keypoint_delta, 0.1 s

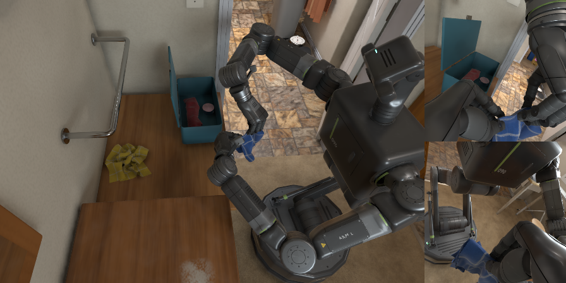R 176 773 649, -1 100 0, 80 0 -60, 0, tips 16 37 124, 17 52 126, 4 48 126, -12 47 122, -27 49 110. L 125 803 620, 67 51 54, 63 0 -78, 0, tips 15 -36 125, 22 -49 125, 2 -50 126, -12 -47 122, -28 -49 109. Base. Camera 1021, 3 80 60, 100 -3 0

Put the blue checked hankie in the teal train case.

R501500498501501502498500499t502527488i503483493m501493496r500500500l500500500 L500500500t503470487i497515493m502509495r500500500l500500500 B500500500
